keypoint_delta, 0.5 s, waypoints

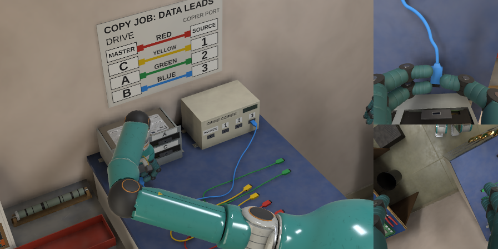R 517 965 1210, 0 100 0, -100 0 -4, 126, tips 0 -75 146, 12 74 147, -12 74 147. L -185 1256 1288, -4 100 4, -92 -2 -39, 8, tips 0 14 129, 12 -12 131, -12 -12 131. Base. Camera 1290, -2 63 78, 100 4 0

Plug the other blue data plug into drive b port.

R500500500 L500533501518501489502500486t500488492i500512494m500512493 B500500500
